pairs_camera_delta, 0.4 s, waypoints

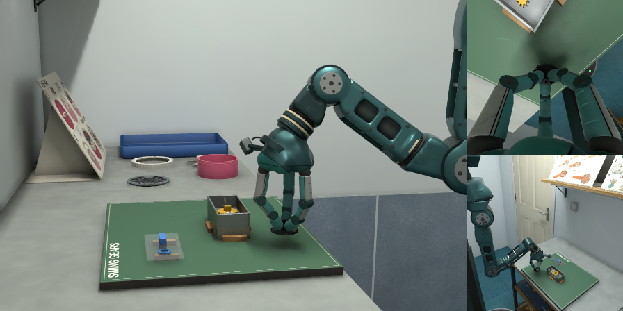R 87 113 1048, -1 98 19, 96 -4 28, 7, tips 0 -11 152, 12 7 152, -10 6 152. Base. Camera 373, 0 -98 -19

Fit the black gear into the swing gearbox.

position x=-41 y=-51 z=+40 rotation rx=+0.0 ry=+0.0 rz=-0.1 grip=-7 thumb thumb_x=+0 thumb_y=+5 thumb_z=-2 index index_x=-6 index_y=-4 index_z=-2 middle middle_x=+4 middle_y=-2 middle_z=-2 | base forward=+0 left=+0 turn_left=+0.0
